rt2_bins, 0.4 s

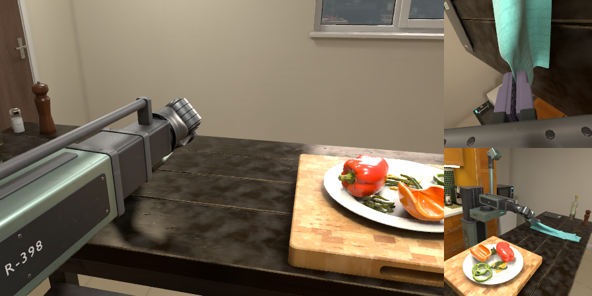R 584 79 96, 0 75 -66, 0 -66 -75, 3. Base. Camera -111 -317 453, 90 22 -38, 24 -97 -1

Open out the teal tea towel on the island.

0 129 79 106 83 128 129 245 128 128 128
